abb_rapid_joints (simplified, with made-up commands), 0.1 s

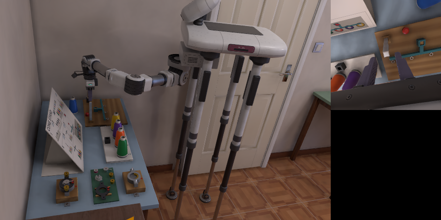R joints -54 96 88 103 83 91 117, 739 24 186, -1 0 -100, 25 -97 -1, 38. Torso joints 664. Base. Camera 433 1552 998, -8 -87 -49, -99 3 11
MoveAbsJ [-54.4,96.3,88.4,103.1,83.4,90.6,116.6], v10, fine, tool0;
g_MoveTo 37.9;
Set_torso [664.4];
Set_base [0.0,0.0,0.0];

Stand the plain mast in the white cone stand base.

MoveAbsJ [-54.5,96.0,88.7,103.3,83.8,90.3,116.5], v20, fine, tool0;
Set_base [0.1,0.1,0.0];
